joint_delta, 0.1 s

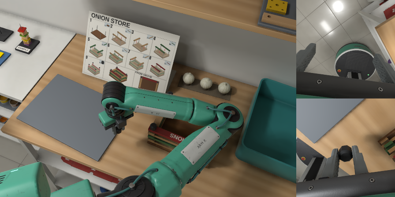R joints 66 70 -57 136 -89 103 55, 397 -307 138, 0 0 -100, 15 -99 0, 25. L joints 100 42 -89 88 97 -98 47, 646 251 211, 0 0 -100, 0 -100 0, 110. Torso joints 617. Base. Camera -114 -180 1060, 52 -25 -81, -40 -91 2

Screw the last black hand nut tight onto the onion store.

R500596537505553495197475 B500500500
